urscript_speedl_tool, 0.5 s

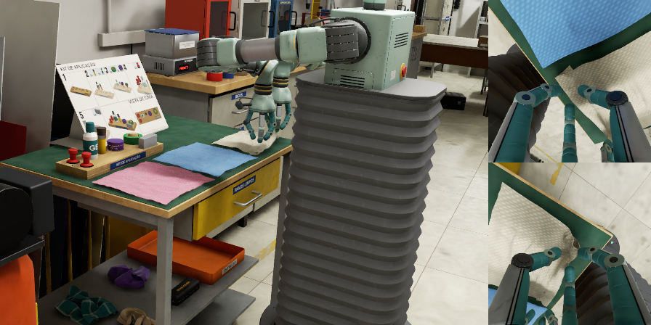R 153 524 2079, 0 100 0, 88 0 -48, 30, tips 0 -23 147, 20 12 147, -20 11 147. L 87 522 1909, 0 100 -1, -88 1 48, 30, tips 0 23 147, 20 -12 147, -20 -12 147. Base. Camera 1382, 2 31 95, 100 -6 0

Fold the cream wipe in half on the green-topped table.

speedl(in_tool([0.015, -0.080, 0.007, 0.00, -0.02, 0.00]), a=5) # right
rq_move(201) # right
set_thumb([0.000, 0.000, 0.000]) # right
set_index([0.000, 0.000, 0.000]) # right
set_middle([0.000, 0.000, 0.000]) # right
speedl(in_tool([-0.010, 0.101, 0.008, -0.01, -0.01, 0.00]), a=5) # left
rq_move(201) # left
set_thumb([0.000, 0.000, 0.000]) # left
set_index([0.000, 0.000, 0.000]) # left
set_middle([0.000, 0.000, 0.000]) # left
set_base([0.000, 0.000, 0.000])
